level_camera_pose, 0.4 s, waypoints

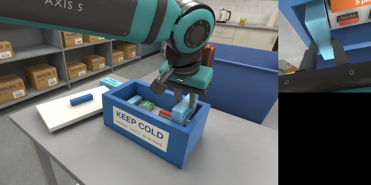R 138 237 395, 26 91 32, -80 2 60, 28. Camera 399, 2 48 88, 100 -4 0
R534559349526591532420502560028

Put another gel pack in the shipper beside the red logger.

R534572349526591532420502560021
